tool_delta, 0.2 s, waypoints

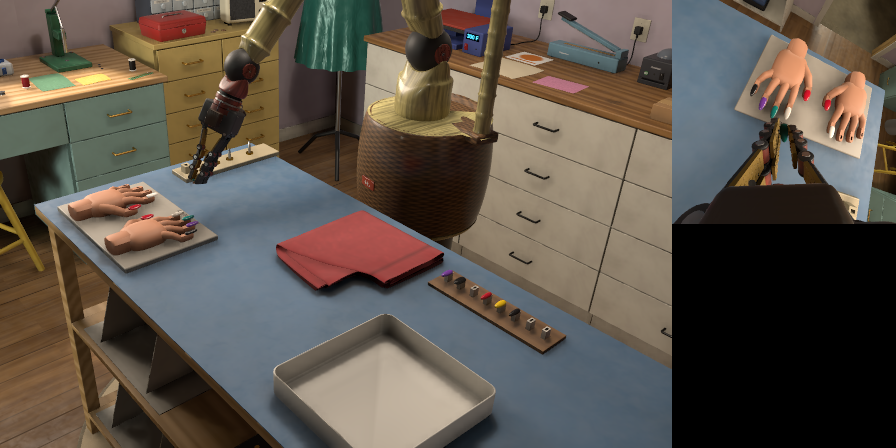R -308 732 1525, -38 89 -25, -87 -25 42, 13. Camera 1661, 2 49 87, 100 -3 0

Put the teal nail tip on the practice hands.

R489556511496498520496
